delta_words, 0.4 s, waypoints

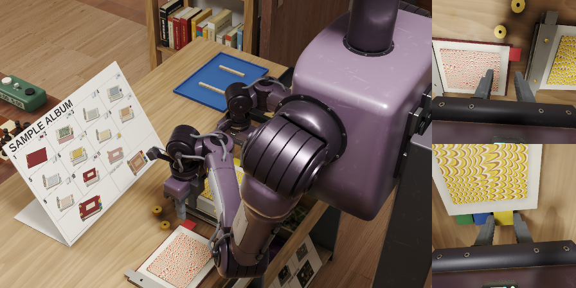R 56 1171 1292, 0 100 -2, -83 1 56, 31. L -74 1106 1040, 0 100 -1, 56 0 83, 35. Base. Camera 1204, 0 65 76, 100 0 0

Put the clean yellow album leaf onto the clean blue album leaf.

R left 1 down 2 tipaway 0 close 30 L right 0 B500500500
